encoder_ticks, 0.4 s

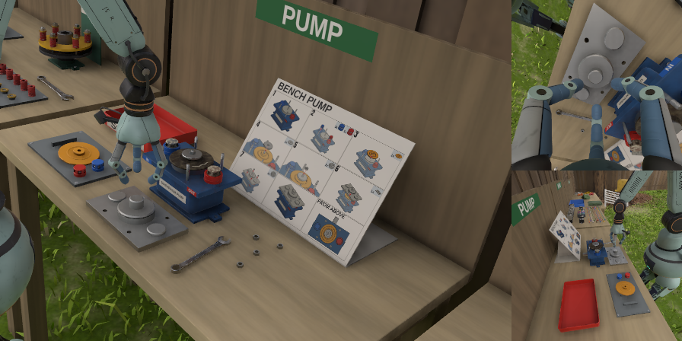R joints 15 6 136 4 31 -17, 302 -83 116, 1 0 -100, 100 -1 1, 48, tips 0 -31 146, 29 16 147, -28 16 146. Torso joints 287. Base. Camera -324 -1022 758, 64 60 -48, 73 -68 12
2219,2112,3594,2090,2402,1851,48,0,-31,146,29,16,147,-28,16,146,287,0,0,2048

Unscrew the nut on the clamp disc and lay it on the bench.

2213,2062,3519,2080,2527,2406,19,0,-18,144,12,7,143,-11,7,143,287,0,0,2048
